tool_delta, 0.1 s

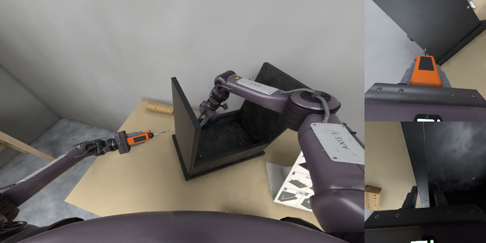R 101 553 453, -40 91 -13, 30 0 -95, 36. L -222 563 355, 96 0 30, 19 77 -61, 42. Base. Head 0 50. Camera 1432, 0 77 64, 100 0 0

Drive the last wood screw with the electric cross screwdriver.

R501500502500500500500 L500499500500500500490 B500500500
